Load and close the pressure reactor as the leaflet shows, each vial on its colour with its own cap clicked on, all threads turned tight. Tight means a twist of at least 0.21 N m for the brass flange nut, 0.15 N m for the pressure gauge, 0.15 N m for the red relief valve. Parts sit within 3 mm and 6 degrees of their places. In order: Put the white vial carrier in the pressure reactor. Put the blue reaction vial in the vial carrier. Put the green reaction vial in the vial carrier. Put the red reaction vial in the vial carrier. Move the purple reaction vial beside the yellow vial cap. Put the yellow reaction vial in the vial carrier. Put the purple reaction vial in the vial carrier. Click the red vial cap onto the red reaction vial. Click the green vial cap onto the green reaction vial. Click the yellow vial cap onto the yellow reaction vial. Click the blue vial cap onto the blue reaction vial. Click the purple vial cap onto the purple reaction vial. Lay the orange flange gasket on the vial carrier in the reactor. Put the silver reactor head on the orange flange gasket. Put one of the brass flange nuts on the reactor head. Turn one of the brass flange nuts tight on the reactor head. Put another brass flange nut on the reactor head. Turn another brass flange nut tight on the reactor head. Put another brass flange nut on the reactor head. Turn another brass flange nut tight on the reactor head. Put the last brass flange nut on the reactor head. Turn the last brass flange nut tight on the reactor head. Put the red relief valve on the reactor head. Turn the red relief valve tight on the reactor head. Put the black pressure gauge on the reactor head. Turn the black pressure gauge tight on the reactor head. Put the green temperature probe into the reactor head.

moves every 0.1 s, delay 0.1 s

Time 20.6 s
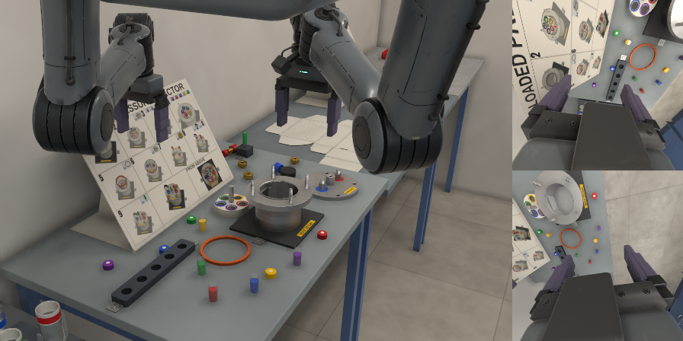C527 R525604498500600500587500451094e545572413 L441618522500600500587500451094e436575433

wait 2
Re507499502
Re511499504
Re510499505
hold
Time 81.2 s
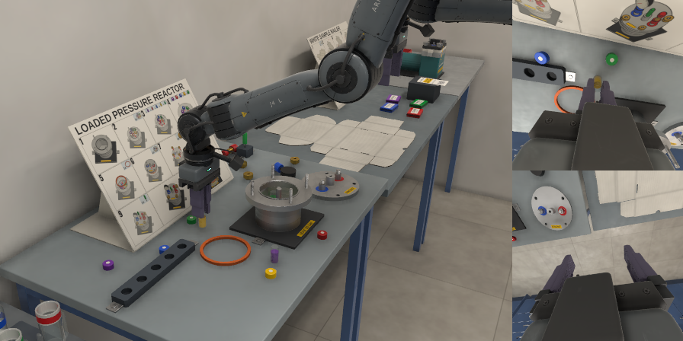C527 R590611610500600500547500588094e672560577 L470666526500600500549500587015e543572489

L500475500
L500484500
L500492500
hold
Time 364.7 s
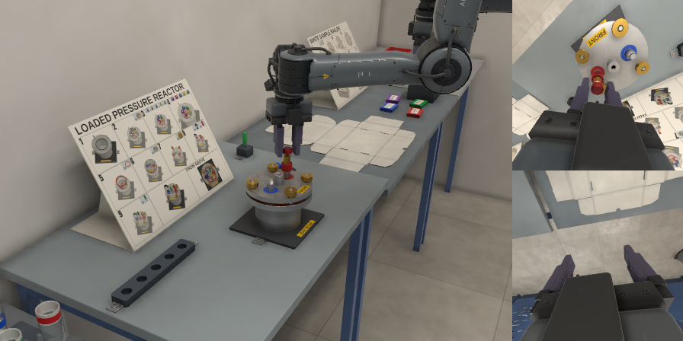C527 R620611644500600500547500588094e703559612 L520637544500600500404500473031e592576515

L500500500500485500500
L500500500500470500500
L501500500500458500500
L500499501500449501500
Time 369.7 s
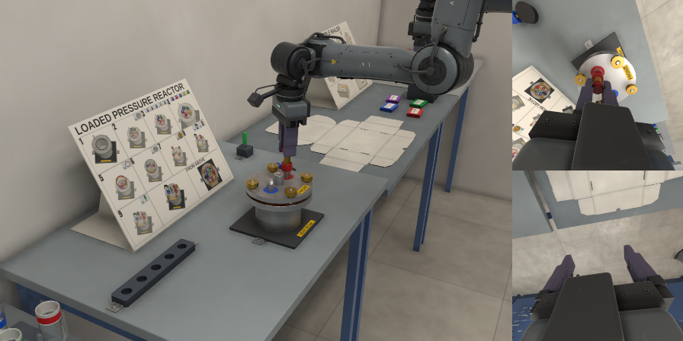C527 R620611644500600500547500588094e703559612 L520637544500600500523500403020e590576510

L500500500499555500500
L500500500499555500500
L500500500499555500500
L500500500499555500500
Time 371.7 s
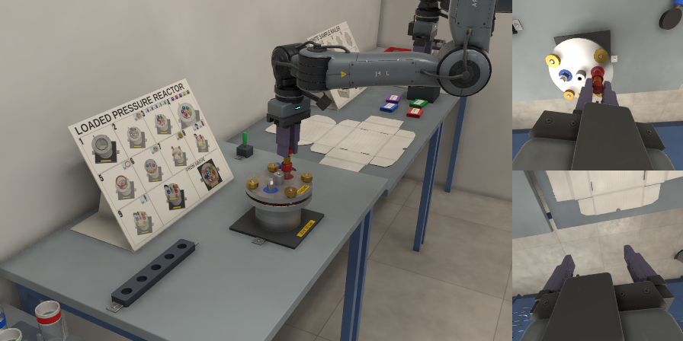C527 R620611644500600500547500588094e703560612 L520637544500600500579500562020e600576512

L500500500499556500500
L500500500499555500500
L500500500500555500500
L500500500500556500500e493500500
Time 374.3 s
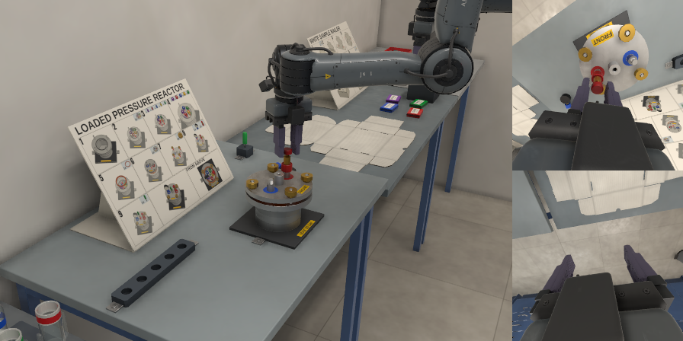C527 R620611644500600500547500588094e703560612 L520637544500600500412500453030e593576515

L500500500500447501500
L500500500500447500500
L500500501500447500500
L500500500500447501500
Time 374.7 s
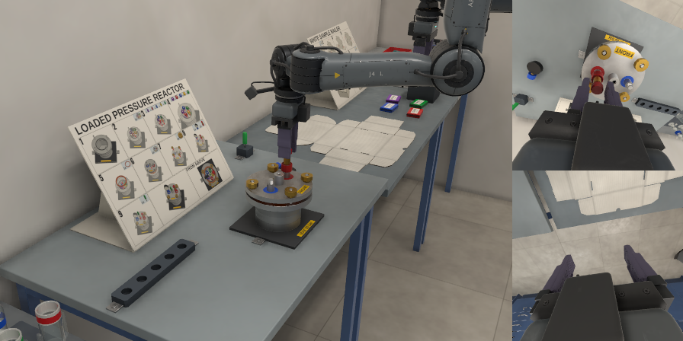C527 R620611644500600500547500588094e703560612 L520637544500600500472500404030e598576513

L500500499500446501500
L500500500500446500500
L499500500500447500500
L500500500500447501500
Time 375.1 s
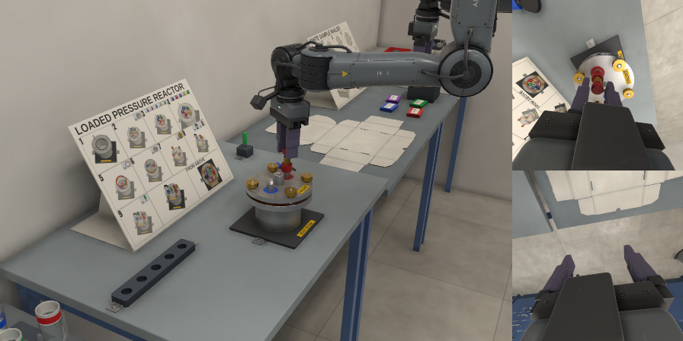C527 R620611644500600500547500588094e703560612 L520637544500600500543500410030e601576511

L500500500500446501500
L500500500500446500500
L500500500500447500500
L500500500500447500500
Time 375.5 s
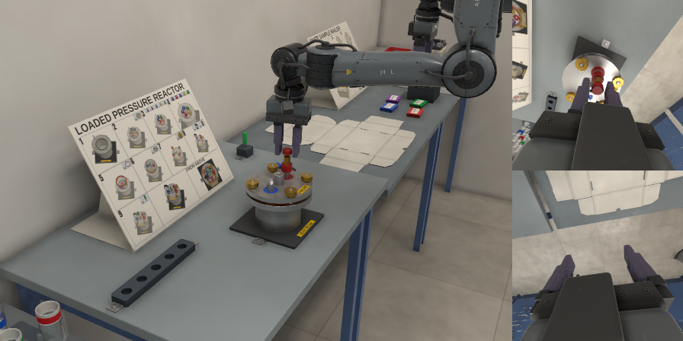C527 R620611644500600500547500588094e703560612 L520637544500600500598500481030e602576509

L500500500500447500500
L500500500500447500500
L500500500500446501500
L500500500500447501500
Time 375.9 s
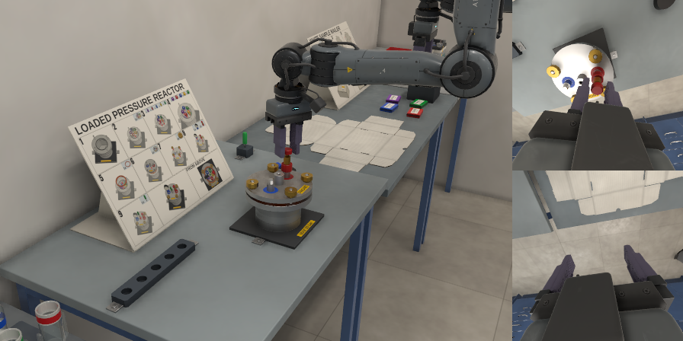C527 R620611644500600500547500588094e703560612 L520637544500600500580500560030e602576508

L500500500500447500500
L500500500500446500500e489501502
L500500500500446500500
L500500500500449500469
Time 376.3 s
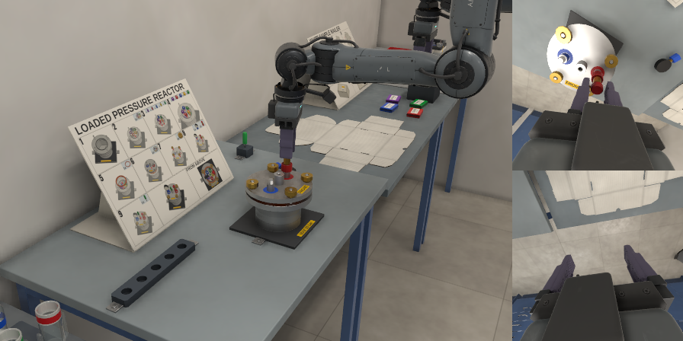C527 R620611644500600500547500588094e703560612 L520637544500600500521500598030e599576508

L500500499500463500500
L500500500500478500500
L500500500500490500500
hold
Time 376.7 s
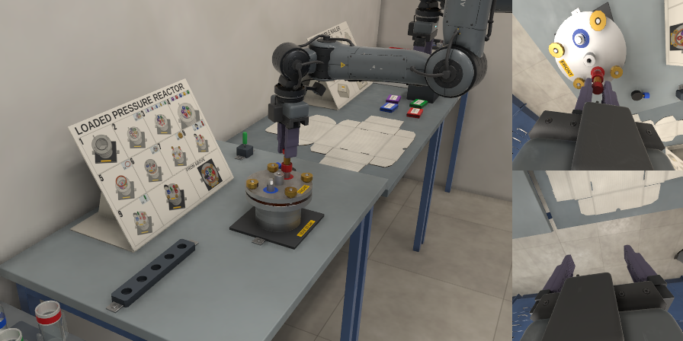C527 R620611644500600500547500588094e703560612 L520637544500600500454500589021e596576509

hold
hold
hold
L500500500500514500500
L500500500500529500500
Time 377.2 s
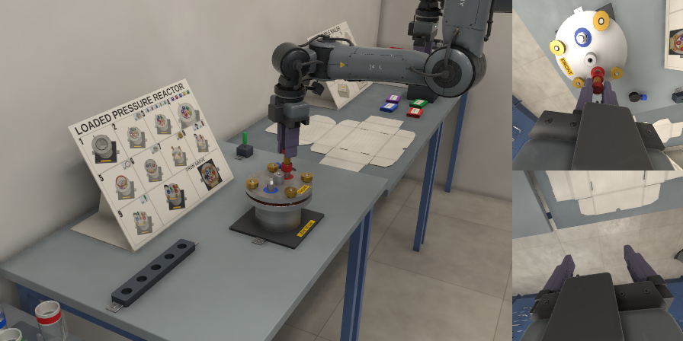C527 R620611644500600500547500588094e703560612 L520637544500600500454500589020e596576509

L500500500500540500500
L500500500500548500500
L500500500499551500500
L500500500499551500500
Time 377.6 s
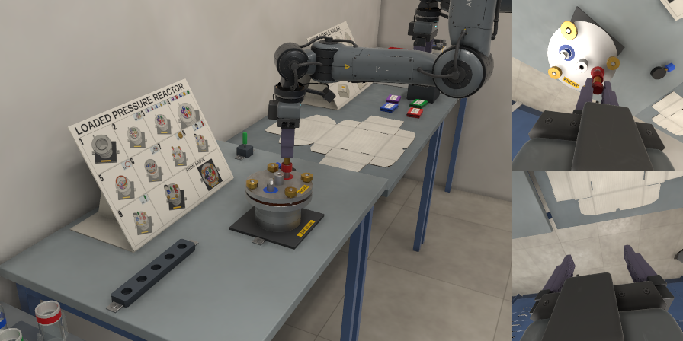C527 R620611644500600500547500588094e703560612 L520637544500600500518500598020e599576508

L500500500500551500500
L500500500499552500500
L500500500499552500500
L500500500500552500500
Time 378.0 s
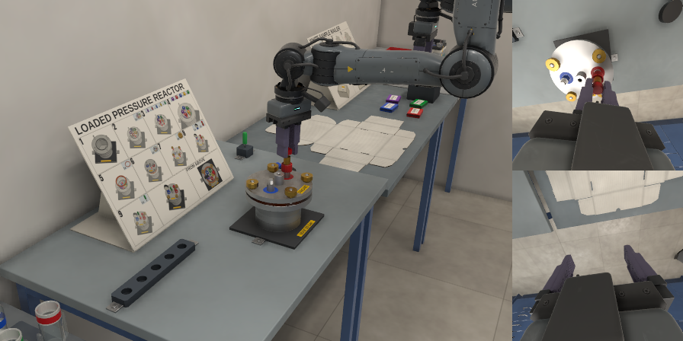C527 R620611644500600500547500588094e703560612 L520637544500600500577500564020e602576508

L500500500499552500500
L500500500499552500500
L500500500500552500500
L500500500500552500500
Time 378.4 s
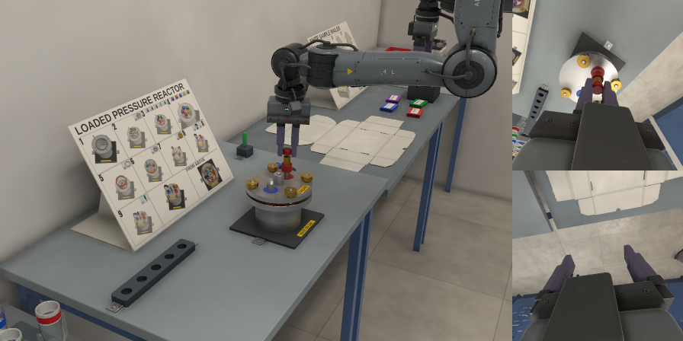C527 R620611644500600500547500588094e703560612 L520637544500600500599500489020e603576508

L500500500499551500500
L500500500499551500500
L500500500500552500500
L500500500500552500500
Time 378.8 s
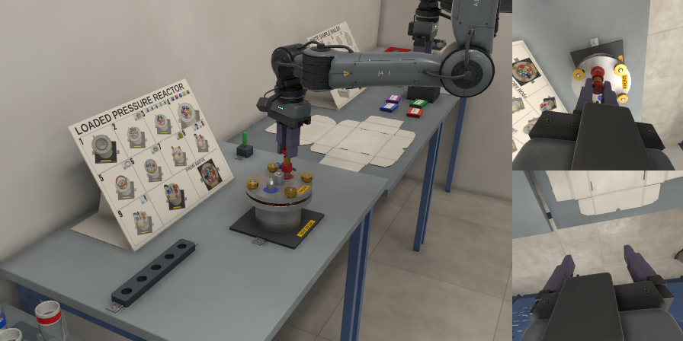C527 R620611644500600500547500588094e703560612 L520637544500600500553500415020e601576510

L500500500499552500500e495500502
L500500500499549500500
L500500500500536500500
L500500500500522500500
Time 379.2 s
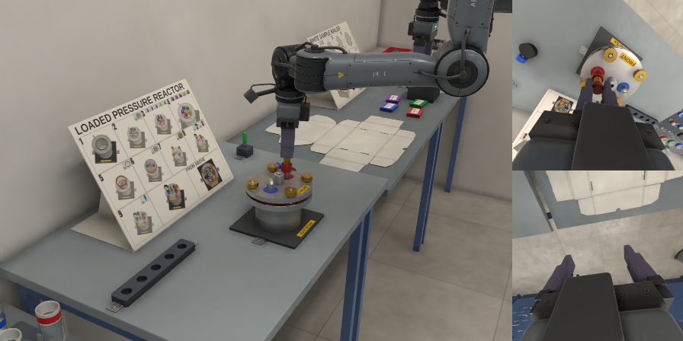C527 R620611644500600500547500588094e703560612 L520637544500600500481500402020e599576512

L500500500499511500500
hold
hold
L500500500500508500500
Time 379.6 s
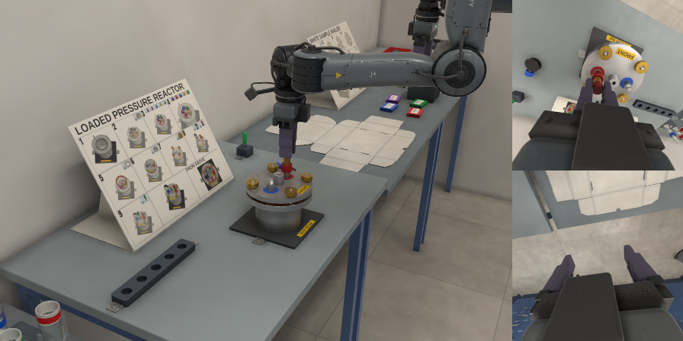C527 R620611644500600500547500588094e703560612 L520637544500600500467500406020e598576512

L500500500500516500500
L500500501500523500500
L500500501500527500510
L500500501500522500500
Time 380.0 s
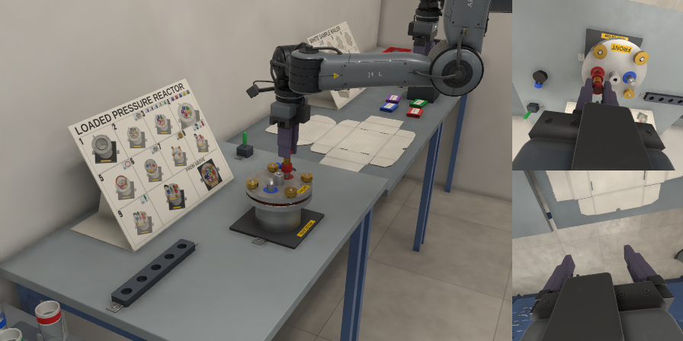C527 R620611644500600500547500588094e703560612 L520637544499600500444499417021e597576512

L500500500500513500500
L500500500500506500500
hold
hold
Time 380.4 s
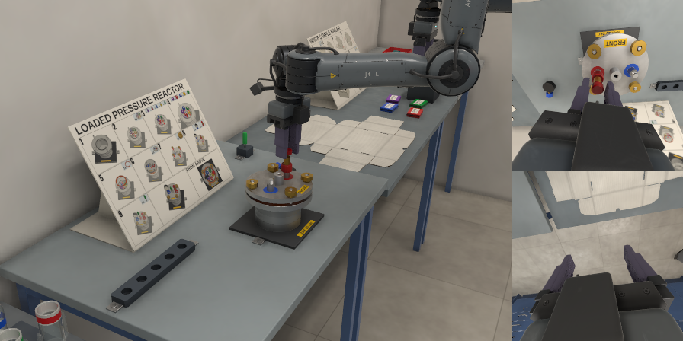C527 R620611644500600500547500588094e703560612 L520637544499600500430499428030e595576513

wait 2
L500492503500499500525
L501485508501498502500
L502481520502496505500
L502483529503493507500
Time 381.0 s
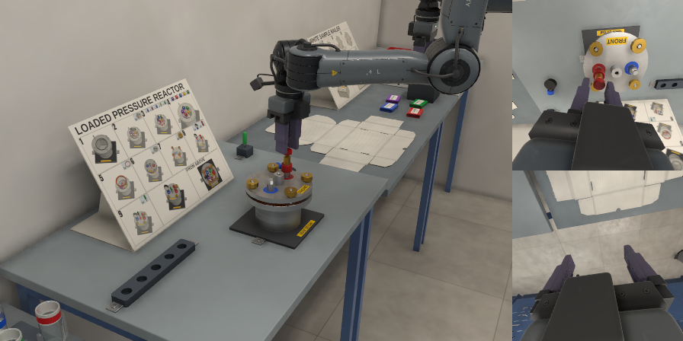C527 R620611644500600500547500588094e703560612 L520635545499600500431499428030e597576516

L501496536504492509500
L503512537504492509500
L505522536505491508500e459491443
L505528539506491509500e457487460
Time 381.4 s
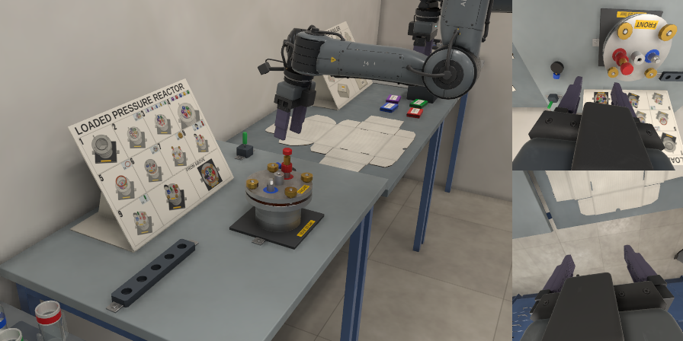C527 R620611644500600500547500588094e703560612 L520632561485599504440494420055e591575502

L505533540506491509500e456487480
L505536541507490510500e457490500
L503538544508490511500e464494519
L503537544508490511500e477498535
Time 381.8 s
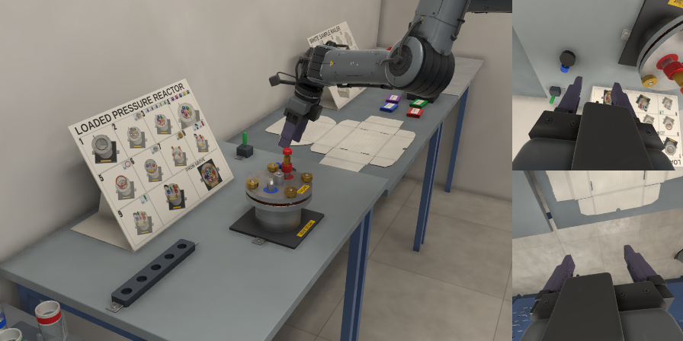C527 R620611644500600500547500588094e703560612 L523646579471595509454494412055e571570493

L503534542508491511500e490501544
L502528533507493509500
L500522522505496506500
L499515512502498503500
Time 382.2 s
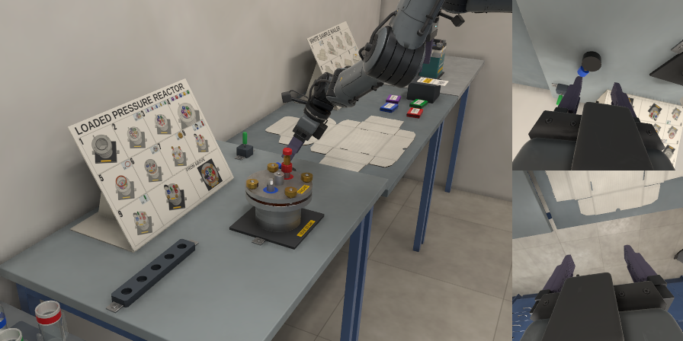C527 R621611645500600500547500588094e703559613 L525661596455588514467498406055e566571510

L499510505501499501500
L500507501
L500504499
hold
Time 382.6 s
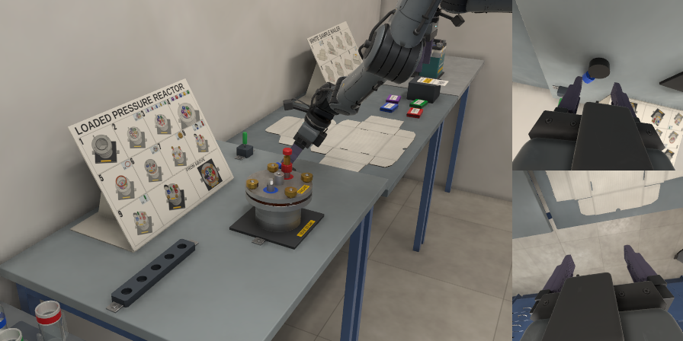C527 R620611644500600500547500588094e703559612 L524666599453587515469500405055e567571516

L500501501
hold
L500500500
hold
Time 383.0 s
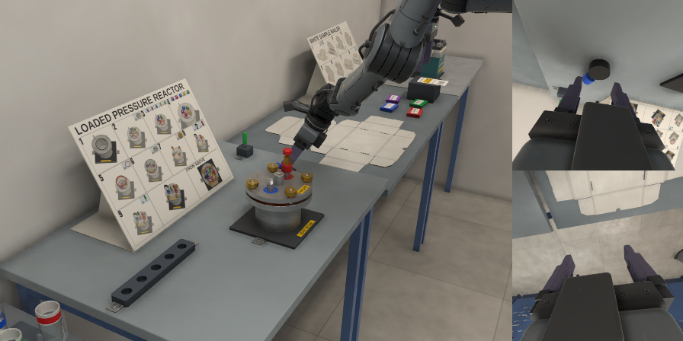C527 R620611644500600500547500588094e703560612 L524667599453587515469500405055e567571517

L500505500
L500512500
L500515501
L500516500
